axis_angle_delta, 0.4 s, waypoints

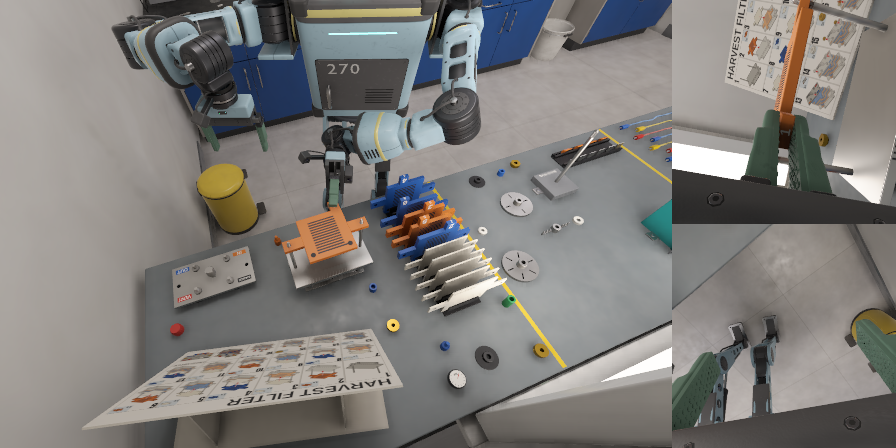R 419 -290 240, 0 0 -100, 0 -100 0, 110. L 529 -61 155, 100 0 -6, -6 -3 -100, 9. Base. Camera 985 -10 726, -57 -6 -82, -5 100 -4

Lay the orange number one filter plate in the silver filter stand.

left position: 0.0 0.0 -6.4; rotation: 0.22 -0.97 0.06 0.1; gripper: 0.0
base: 0.0 0.0 0.0
